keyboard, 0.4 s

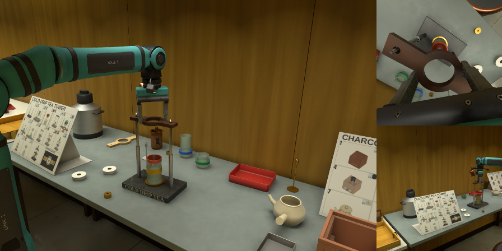R -126 323 1032, 1 100 0, -96 1 -28, 81. Base. Camera 610, 0 32 95, 100 -1 0

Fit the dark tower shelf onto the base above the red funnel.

> f34 s1 x10
